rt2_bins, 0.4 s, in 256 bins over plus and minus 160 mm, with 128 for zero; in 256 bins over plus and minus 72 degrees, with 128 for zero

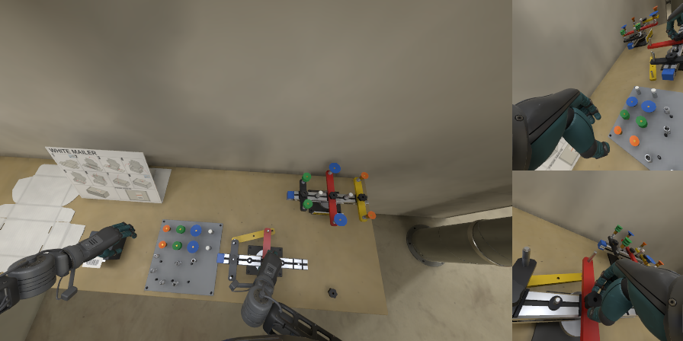R 181 -43 983, 0 0 -100, 83 -55 0, 25, tips 15 25 124, 23 66 125, 5 64 125, -10 43 55. L 271 450 1098, 1 1 -100, -80 60 0, 45, tips 15 -17 124, 21 -77 126, 4 -77 125, -12 -77 122. Base. Camera 219 -3 1795, 40 -2 -92, -5 -100 0

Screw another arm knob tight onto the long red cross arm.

0 128 128 128 128 128 124 225 123 104 136 130 141 133 127 137 132 128 128 128 128 128 128 128 128 128 135 128 128 128 128 128 128 128 128 128 128 128 128 128 128 128
